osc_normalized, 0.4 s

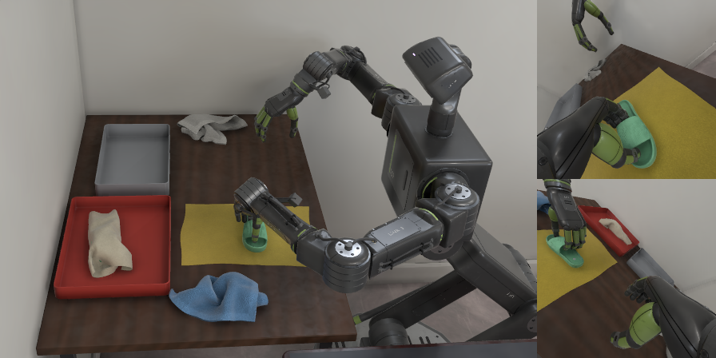R 375 -256 955, 1 -1 -100, 98 21 1, 70, tips 15 5 124, 21 90 126, 4 89 125, -13 90 121, -28 92 108. L 460 17 841, -1 -7 -100, 9 99 -7, 43, tips 15 -13 125, 21 -73 126, 4 -69 125, -13 -80 121, -28 -67 109. Base. Camera 640 1392 1935, -12 -82 -56, -99 11 6

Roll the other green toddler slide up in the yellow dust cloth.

[0.000, 0.000, 0.000, 0.000, 0.000, 0.000, -0.45, 0.000, 0.000, 0.000, 0.000, 0.000, 0.000, 0.000, 0.000, 0.000, 0.000, 0.000, 0.000, 0.000, 0.000, 0.000, -0.001, 0.007, 0.000, 0.000, 0.000, 0.000, -0.02, 0.000, -0.015, -0.001, 0.000, -0.030, 0.000, 0.000, -0.049, 0.001, 0.000, 0.002, 0.000, 0.000, -0.042, 0.000, 0.000, 0.000, 0.000]
